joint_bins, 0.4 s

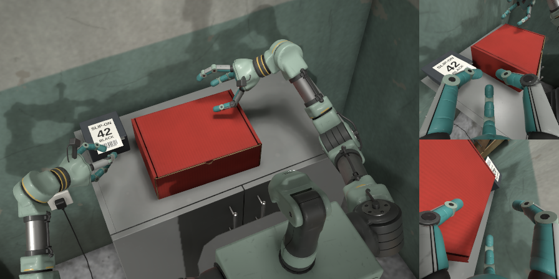R joints 62 22 -23 74 114 -97 50, 663 -94 178, 30 83 -48, 90 -8 42, 97, tips 0 -60 147, 48 27 147, -47 27 147. L joints 42 51 -21 93 -97 79 -121, 578 252 147, 42 -82 -40, -61 -58 54, 29, tips 0 23 146, 19 -11 147, -19 -11 146. Torso joints 264. Base. Camera -324 308 1302, 57 -23 -79, -40 -92 -2

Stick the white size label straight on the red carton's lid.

131 126 118 147 123 116 109 119 128 137 128 118 122 128 138 122 128 137 114 123 63 144 139 54 53 128 128 128 128 128 128 128 128 128 128 128 128 128
